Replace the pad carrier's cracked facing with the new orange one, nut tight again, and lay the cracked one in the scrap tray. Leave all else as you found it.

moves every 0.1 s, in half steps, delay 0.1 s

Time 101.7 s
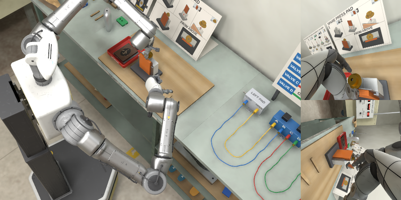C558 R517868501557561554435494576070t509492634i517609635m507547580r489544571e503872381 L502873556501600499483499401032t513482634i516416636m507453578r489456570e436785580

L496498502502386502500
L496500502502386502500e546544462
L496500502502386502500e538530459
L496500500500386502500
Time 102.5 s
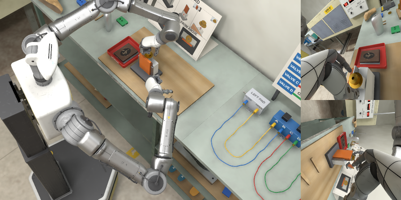C558 R517868501557561554435494576070t509492634i517609635m507547580r489544571e503872381 L502873556500600501600500504032t513483634i516416636m507453580r489457571e449802574

L496498502498386500500
L494498501498386500500
L494498501498386500500t500498500i500502500
L494498501498386500500t501495500i500505500
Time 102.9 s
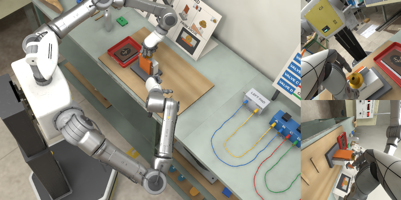C558 R517868501557561554435494576070t509492634i517609635m507547580r489544571e503872380 L502874556500600501564499577032t513483634i516416636m507453580r489457571e438804588

L496496502496386498500
L496498502496386498500t500500499i500501500
L496500502498386498500t500498500i500503500
L494500499498390498500t501497500i500506500
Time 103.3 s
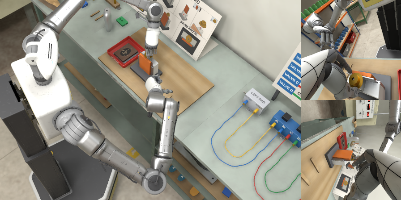C558 R516868501557561554435494576070t509492634i517609635m507547580r489544571e503872380 L502874556499600501487499599027t514479634i516419636m507453580r489457571e420799601

L496498498496400498500e443446513
L496498498496436498500t501496500i500506500
Li500506500
L498498500500496498500t501497501i500506500
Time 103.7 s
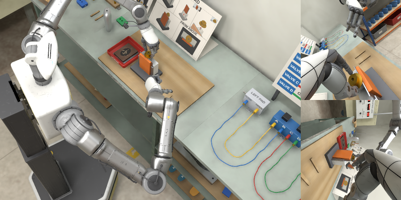C558 R516868501557561554435494576070t509492634i517609635m507547580r489544571e503872380 L501874556499600500434500575019t514475634i517427636m507453580r489457571e412791602

L498500502t501497501i500506500
Lt500501500i500506500
Lt501494498i501507498
Lt501486496i502514495m500500497r500500497
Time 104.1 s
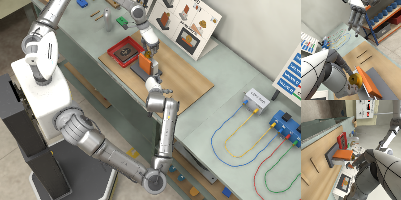C558 R516868501557561554435494576070t509492634i517609635m507547580r489544571e503872380 L502874556500600500434500575016t515474635i516431637m507453580r489457571e412791602

L496500500500520500500t502479494i504521492
L496498500500554500500t501480495i503520493m500500496r500500497
L496498500500584500500t502480495i503521493m500500497r500500497
L496498500500602500500t502481495m500500497r500500497
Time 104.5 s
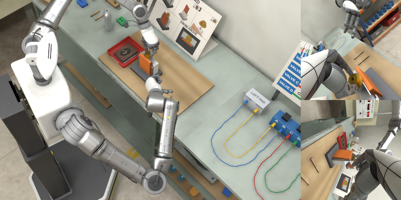C558 R516868501557561554435494576070t509492634i517609635m507547580r489544571e503872380 L502874556500600500456500590013t515471634i517431636m507453576r489457568e417798602

L498498500500610500500t501481495i503521493m500500497r500500497
L498500500502612502500t501482495m500500497r500499497
L498498500502614502500t501482495m500500497r500499497
L498500500502614500500t501482495m500500497r500499497e592514416
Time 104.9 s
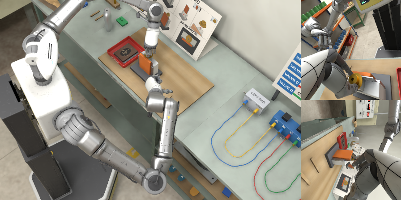C558 R516868501557561554435494576070t509492634i517609635m507547580r489544571e503872380 L501874556501600499534501594013t515470634i516431636m507453572r489456563e434806592

L498500500504614500500t501482495m500500497r500499498
L498498500504614500500t501482495m500499497r500499499
L498498500504614500500t501482495r500498499
L498500500504614500500t501482495
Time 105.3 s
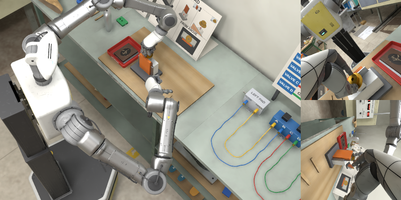C558 R516868501557561554435494576070t509492634i517609635m507547580r489544571e503872380 L501874556500600498593500538013t515470634i516431636m507452569r489455561e447805577

L498498500504614500500t501482495
L500498500504612498500t501482495
L500498500504614498500t501482495e501448470
L500498500504614498500t501483495
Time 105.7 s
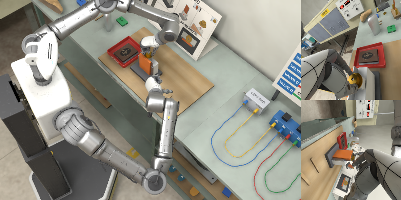C558 R516868501557561554435494576070t509492634i517609635m507547580r489544571e503872381 L501874556500600499590500457013t515470634i516430636m507452568r489453560e449796570

L500498500502614498500t501482495
L500498500500614498500t501482495
L500498500500616498500t500483495e462450521
L500498498500616498500t500483495
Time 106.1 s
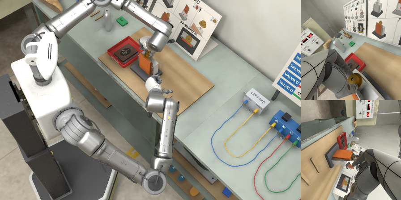C558 R516868501557561554435494576070t509492634i517609635m507547580r489544571e503872380 L501874556499600500529500404013t515470634i516431636m507452568r489453560e442785573

L500498498500614498500t500482495
L500498498500614498500t500482495
L498498498498614498500t500482495e428488566
L498498498498614498500t500482495i504522492
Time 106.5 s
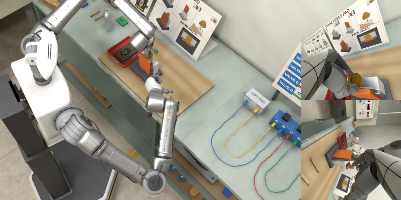C558 R516868501557561554435494576070t509492634i517609635m507547580r489544571e503872380 L501874556499600501447500415013t515470634i516431636m507452568r489453560e429779584

L498498498498610498500t500482495
L496498498498606500500t500482495
L496500496498600500500t500482495
L496500496496590500500t500482495
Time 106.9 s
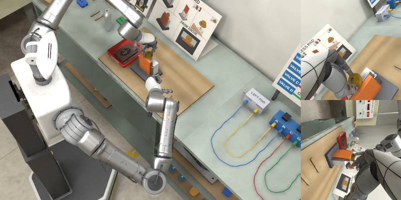C558 R516868502557561554435494576070t509492634i517609635m507547580r489544571e503872380 L501874556499600501402499479013t515471634i517431636m507452568r489453560e414784598

L496498498496580500500t500483495i503520493e463580555
L496498498496556498500t500492498i502510497
L496498500496524498500t500499500i501500500
L496498498498486500500t500501500i500499500
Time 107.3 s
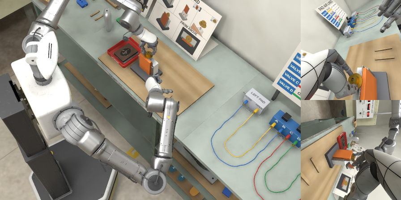C558 R516868502557561554435494576070t509492634i517609635m507547580r489544571e503872380 L502874556500600501404500528014t515471634i517431636m507452568r489453560e408795606

L496498496498448502500e523458472
L496496496500422502500t500501500i499500500e536452461
L498496500502406500500t500502500i500500499
L500496502502396500500t499505500i500496499m500500501r500501501
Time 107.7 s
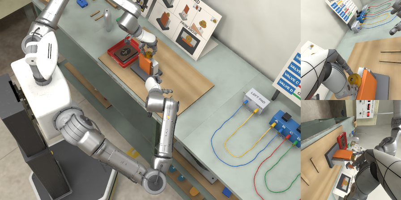C558 R516868501557561554435494576070t509492634i517609635m507547580r489544571e503872380 L501874555499600499401499488017t515473634i516427636m507452568r489453560e414787599

L500496502502390500500t499508500i501491499m500502504r500502505
L498496500504388500500t498509500i500487500m500502508r500503507
L498496500506388501500i500492500m500501508r500502507
L498498500504390502500t500503500i500498500m500499507r500501505
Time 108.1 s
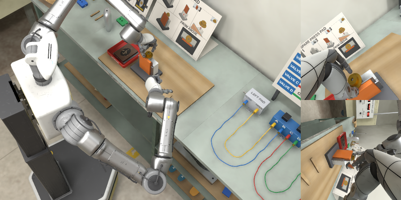C558 R516868501557561554435494576070t509492634i517609635m507547580r489544571e503872381 L501874556500600498439499421030t513481634i516416635m507454574r489456566e429783586

L498498500504390502500r500500504e577518431
L498500502504388502500
L498498500502388502500t500499500
L496500500502390502500m500500501
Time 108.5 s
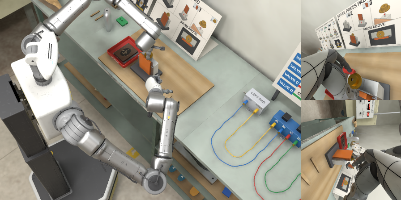C558 R517868501557561554435494576070t509492634i517609635m507547580r489544571e503872381 L502874556500600499515499401033t513483634i517416635m507453580r489456571e442789575

L496500502502390502500e544538460
L494500501502390502500e534526463
L496496500502390500500
L498496500500390500500
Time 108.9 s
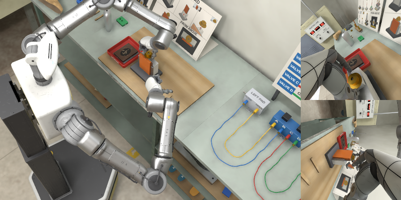C558 R517868501557561554435494576070t509492634i517609635m507547580r489544571e503872381 L501874555500600500582500442032t513482634i517416635m507453580r489456571e449795569

L496500502500390500500
L496500504500390500500e495546530
L496498504500390500500
L496496502498390500500t500498500i499502500
